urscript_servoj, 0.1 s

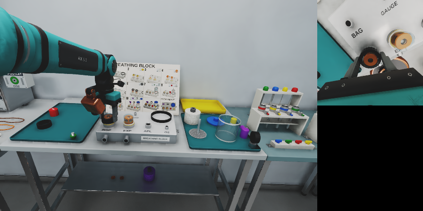R joints 24 -2 108 0 74 -167, 575 -231 89, 0 0 -100, -61 -80 0, 58. Camera -76 -241 436, 86 -29 -41, -30 -95 4
servoj([0.4229, -0.0424, 1.8807, 0.0004, 1.2997, -2.9132])
rq_move(121)

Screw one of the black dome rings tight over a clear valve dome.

servoj([0.4230, -0.0382, 1.9009, 0.0005, 1.2742, -2.9133])
rq_move(132)
